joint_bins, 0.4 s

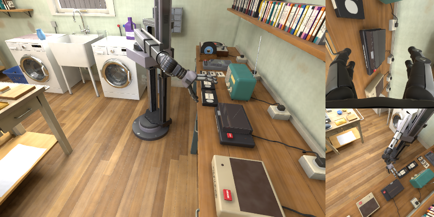R joints -73 102 133 54 -67 -74, 119 829 174, -59 60 -54, -38 39 84, 126, tips 18 -74 146, 18 74 147, -18 74 147, -18 -74 147. Torso joints 778. Camera 757 1310 610, -47 -65 -59, -81 58 0

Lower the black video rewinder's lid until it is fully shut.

done
